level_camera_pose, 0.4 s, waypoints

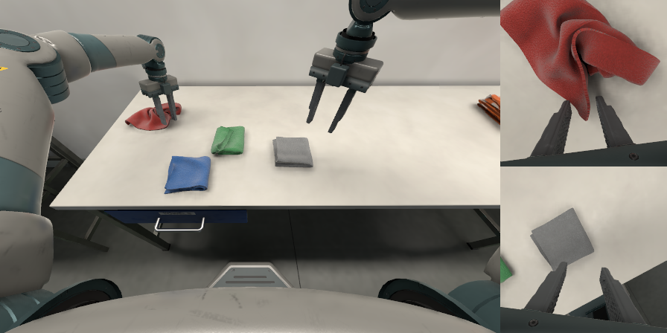R 202 298 388, 0 100 0, 77 0 -63, 55. L -358 454 615, -10 99 -14, 56 17 81, 42. Base. Head 0 52. Camera 1288, 0 79 61, 100 0 0
R550575347500600500577500437055 L411614404490599486556517581042 B500500500 E500500

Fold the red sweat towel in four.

R551575347 L410614404490599486556517581002
